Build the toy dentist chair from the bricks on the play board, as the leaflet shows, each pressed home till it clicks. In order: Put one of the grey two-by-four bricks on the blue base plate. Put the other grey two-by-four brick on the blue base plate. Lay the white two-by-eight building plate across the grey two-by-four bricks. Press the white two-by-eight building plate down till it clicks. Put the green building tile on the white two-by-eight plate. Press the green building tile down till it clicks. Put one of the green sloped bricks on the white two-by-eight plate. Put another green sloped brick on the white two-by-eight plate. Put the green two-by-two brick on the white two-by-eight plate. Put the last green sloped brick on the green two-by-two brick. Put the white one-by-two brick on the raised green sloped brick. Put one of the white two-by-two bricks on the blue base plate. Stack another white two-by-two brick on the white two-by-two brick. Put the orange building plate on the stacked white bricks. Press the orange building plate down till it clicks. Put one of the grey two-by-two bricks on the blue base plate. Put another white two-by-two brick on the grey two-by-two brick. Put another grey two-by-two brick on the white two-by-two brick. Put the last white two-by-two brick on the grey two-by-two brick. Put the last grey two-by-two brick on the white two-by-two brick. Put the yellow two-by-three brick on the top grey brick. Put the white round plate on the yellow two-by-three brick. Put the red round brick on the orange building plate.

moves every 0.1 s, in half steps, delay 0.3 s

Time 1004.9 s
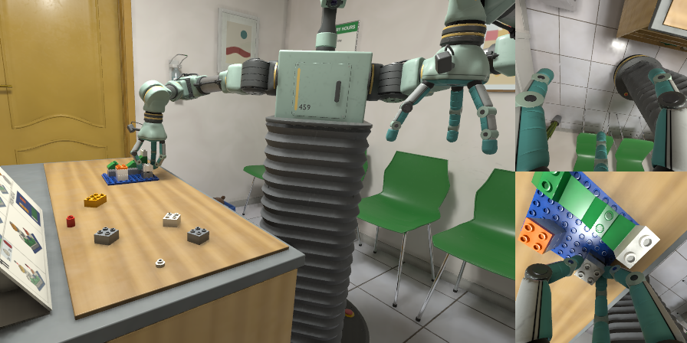C514 R410559504493600500574506567020t500463646i504506646m492505644e427490573 L580510382500600500402500522142t500582647i571459647m429459647e644463411

hold
hold
R503496500
R502494501
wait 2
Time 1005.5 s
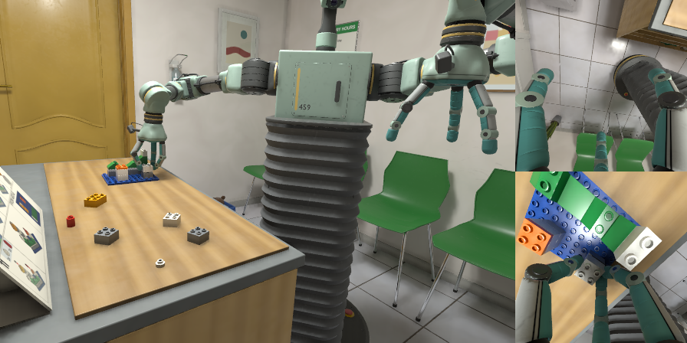C514 R410559504493600499574506567020t500463646i504506646m492505644e427491573 L580510382500600500402500522142t500582647i571459647m429459647e644463411

R500498503
R500500503
R502502501
R502502501
hold
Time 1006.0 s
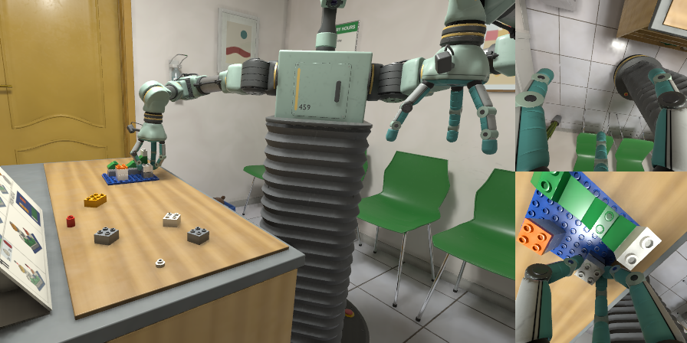C514 R410559504493600500574506567020t500463646i504506646m492505644e427491573 L580510382500600500402500522142t500582647i571459647m429459647e644463411

R502502501
hold
Rt500512497i490492493
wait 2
R502502501498500499500t500520494i482487486m518489488
Rt500529489i472481474m527484477
R502506501t500530488i471480472m528483476e500510497
R502510504t500530488e500510497
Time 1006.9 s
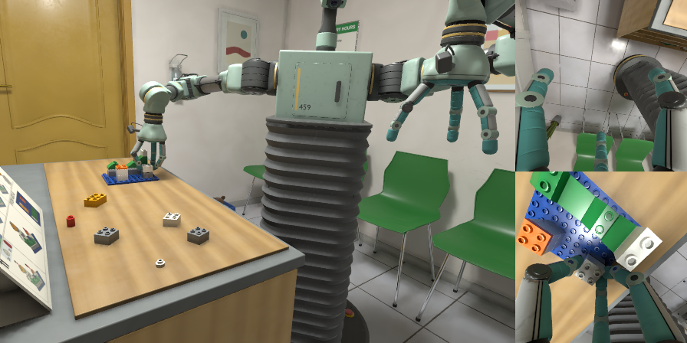C514 R410559504493600499574506567020t500463646i504506646m492505644e427491573 L581510382500600500402500522142t500582647i571459647m429459647e644463411

R502514504i472479472e500510497
R501518506e500508497
R501520506m528483476
R499524507
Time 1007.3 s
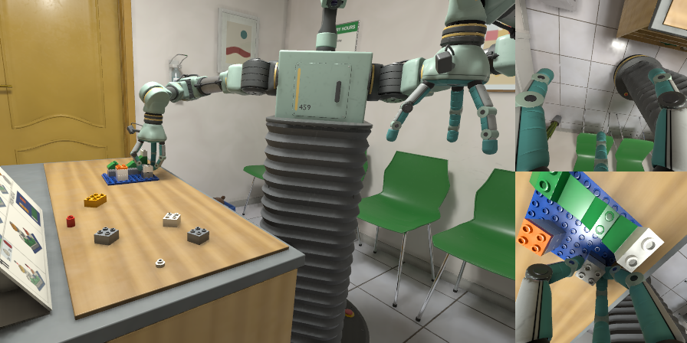C514 R410560504493600498574506567018t500464646i503506645m493505644e427492573 L581510382500600500402500522142t500582647i571459647m429459647e644463411

hold
hold
R501510506
R502500504
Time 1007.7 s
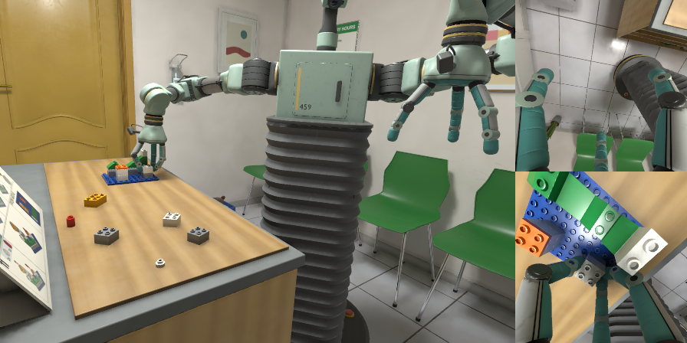C514 R410561504492600498574507567018t500464646i503506645m493506644e428492574 L581510382500600500402500522142t500582647i571459647m429459647e644463411

R503498503
R503498503
Rm528482475
hold
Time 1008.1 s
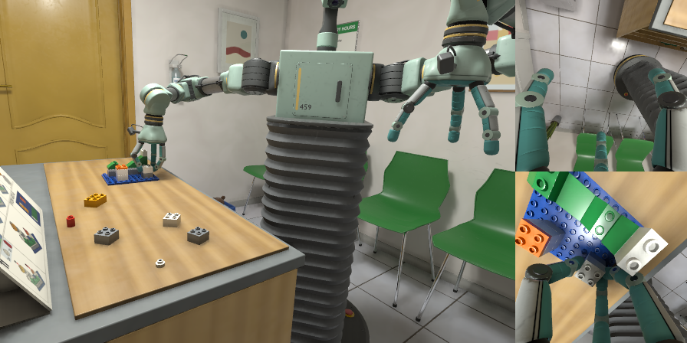C514 R410561504492600498574507567018t500464646i502507645m493506644e428492574 L581510382500600500402500522142t500582647i571459647m429459647e644463411

hold
Rt500508497i487488488m511492492
Rt500485500i510500500m489505502
Rt500480499
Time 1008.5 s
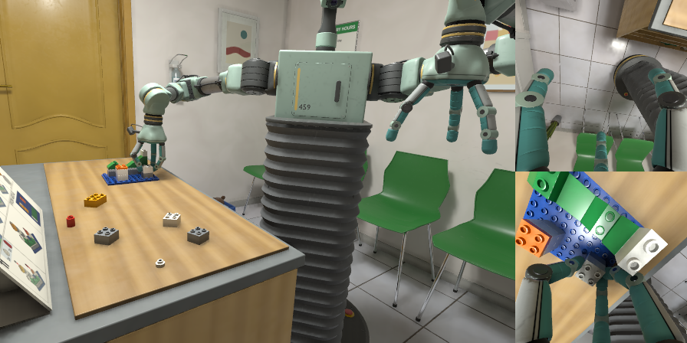C514 R410561504493600498574506567018t500465646i502507645m493506644e427492573 L581510382500600500402500522142t500582647i571459647m429459647e644463411

Rt500479499i510502501m489506503
Rt500494500i511503501m493504502
Rt500508501i511502501
Rt500512501i511505501m498501500
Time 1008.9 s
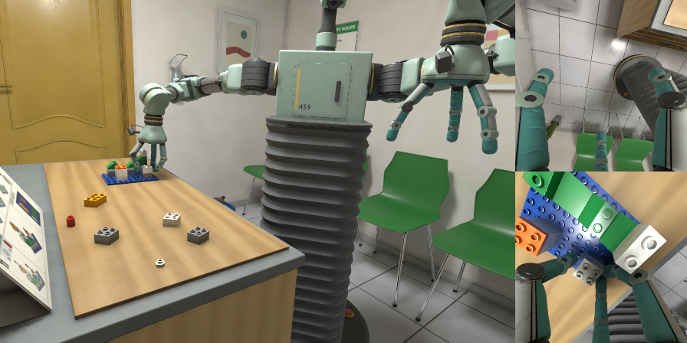C514 R410561504493600499574506567036t500450645i509506644m485509646e428492573 L581510383500600500402500522142t500582647i571459647m429459647e644463411

Ri505504502
Ri501503501
hold
Rt500500501i498500500
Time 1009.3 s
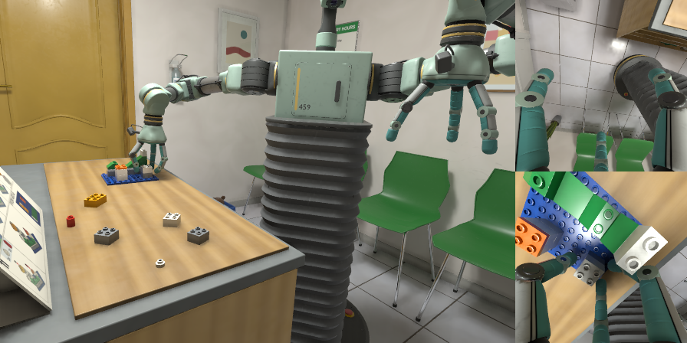C514 R410561504493600499574506567045t500454646i521510646m481511647e427492573 L580510382500600500402500522142t500582647i571459647m429459647e644463411

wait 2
R504462488
R507434469500498500500
R515430427500492500500e449480436
R522454387501486498500e425484390
R528480355501480498500e414488352
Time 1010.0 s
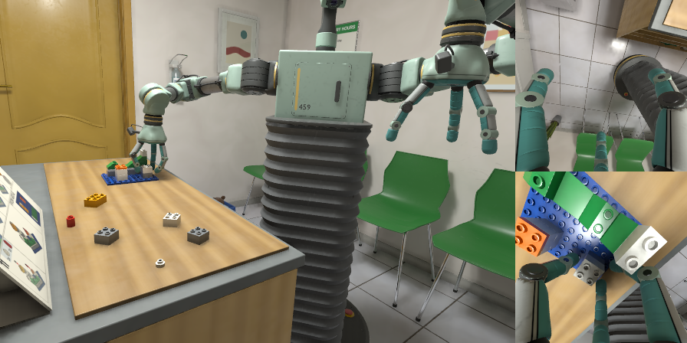C514 R410560504493600499574506567044t500455647i520512647m480511647e427491573 L580510382500600500402500522142t500582647i571459647m429459647e644463411

R528494345503476497500
R529498343501472498500
R530500346501470498500
R533500346501468498500
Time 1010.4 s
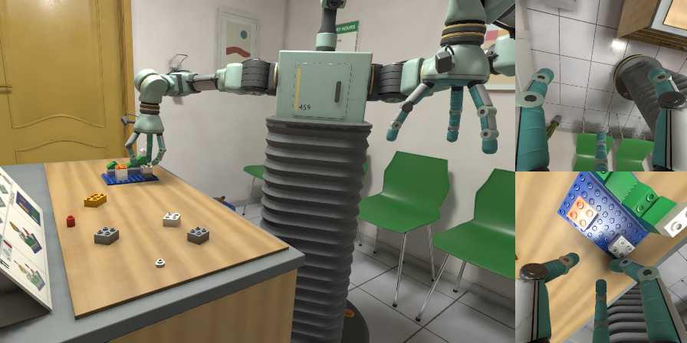C514 R413551487494600499569505572044t500455647i520512647m480511647e416488558 L581510383500600500402500522142t500582647i571459647m429459647e644463411

R533500346501468498500
R531500345500466497500
R529500343500466497500e510474330
R528500345501468496500e522478337
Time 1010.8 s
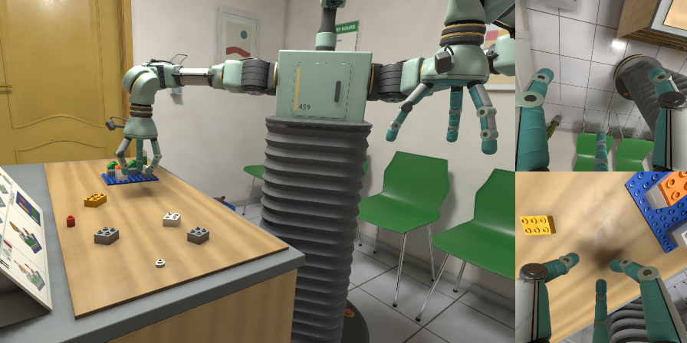C514 R417551460495600500556503583044t500455647i520512647m480511647e406482528 L580510382500600500402500522142t500582647i571459647m429459647e644463411

R530500346500470497500e536480336
R530502346500470497500
R531502348498472499500
R529502353497476497500
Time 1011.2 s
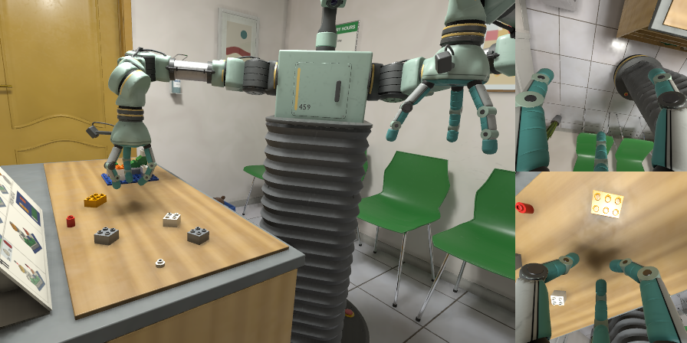C514 R422552432497600500538501592044t500455647i520512647m480511647e406477499 L580510382500600500402500522142t500582647i571459647m429459647e644463411

R526506369498482499500
R520518403498488499500
R513528436
R506528471
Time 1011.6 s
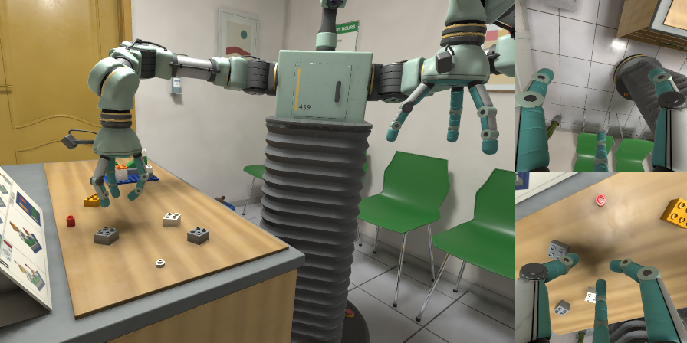C514 R427553405499600500522500598044t500455647i520512647m480511647e415476473 L581510382500600500402500522142t500582647i571459647m429459647e644463411

R503518490
hold
R500500503
hold
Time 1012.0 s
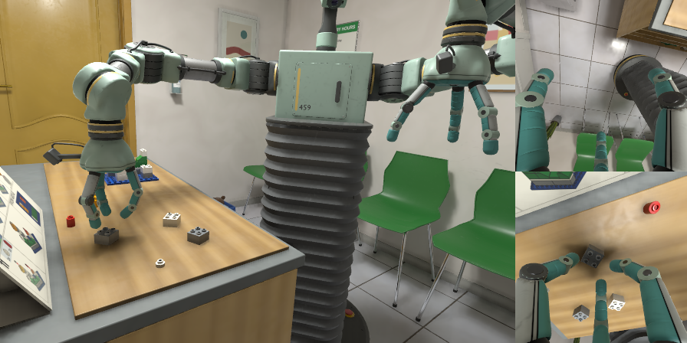C514 R429557391500600500517500599044t500455647i520512647m480511647e423479459 L581510382500600500402500522142t500582647i571459647m429459647e644463411

hold
hold
hold
hold
hold
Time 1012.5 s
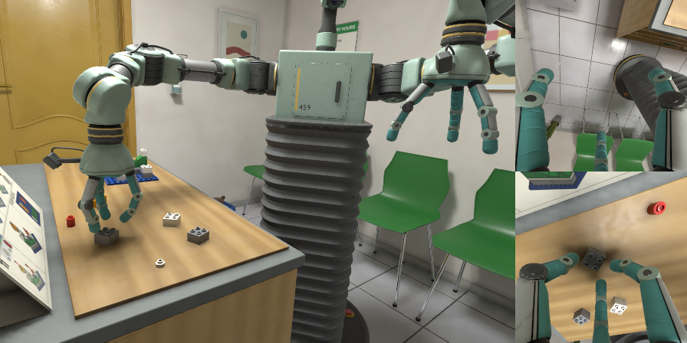C514 R429559391500600500517500599044t500455647i520512647m480511647e423480459 L581510382500600500402500522142t500582647i571459647m429459647e644463411

R502522504500498500500t500505500i496497500m504498500
R501544506
R501546506t500506500i496497500m504498500
R500526503t500506500i495497500m505497500
Rt500506500i495497500
Rt500506500i495497500m505497500
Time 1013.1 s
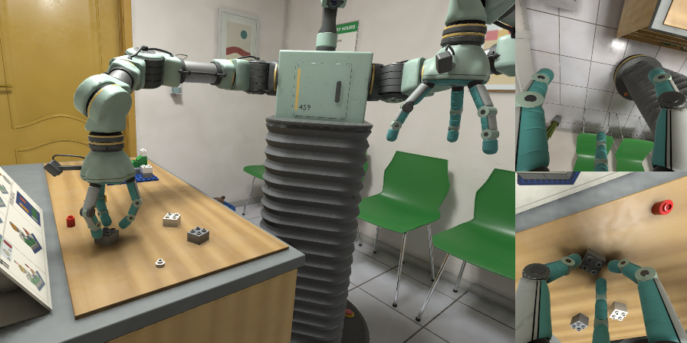C514 R429563391500600500516500599037t500459647i517510647m483510647e424482459 L581510382500600500402500522142t500582647i571459647m429459647e644463411

Rt500500499i495497500m501499500
Rt500500499i494496499
Ri494496499
Rt500501500i494496499
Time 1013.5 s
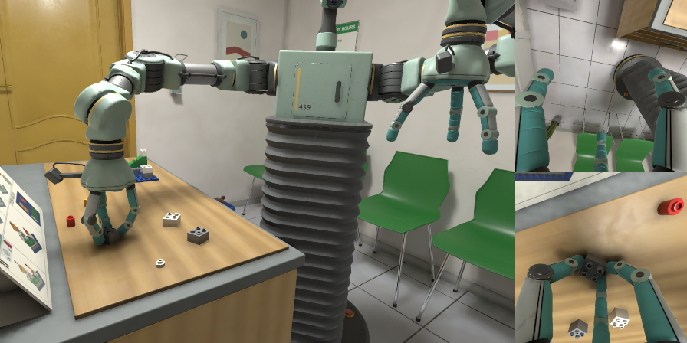C514 R429566391500600500516500599029t500463647i513508648m487508647e424484459 L581510382500600500402500522142t500582647i571459647m429459647e644463411

Rt500501500i494495499
Rt500503499i495496497m504498498
Rt500508498i491493493m509495495
R502490501t500513497i487491490m514492492
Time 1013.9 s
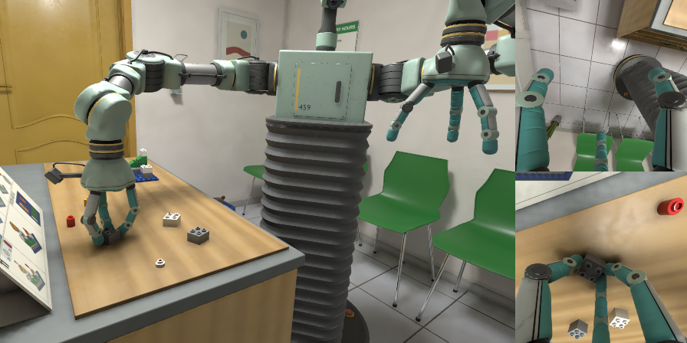C514 R429566391500600500516500599027t500461647i508506648m487507647e424484459 L581510382500600500402500522142t500582647i571459647m429459647e644463411

R500458503t500513497
R500422510
R493400541500496500500
R485404578500490500500
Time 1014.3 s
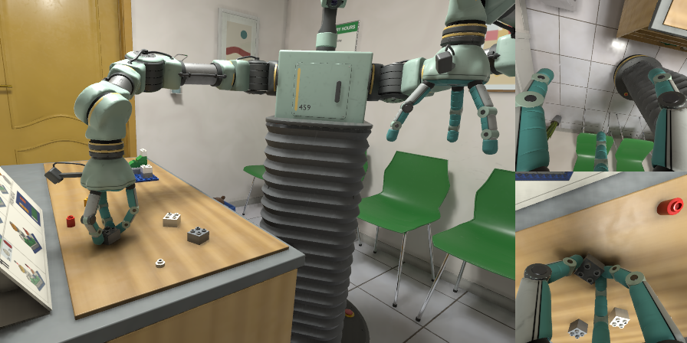C514 R429565391500600500516500599020t500462647i504506646m492504644e424484459 L581510382500600500402500522142t500582647i571459647m429459647e644463411

R474434621500482500500
R468466644501476498500
R465490657501472498500
R465498660501468498500
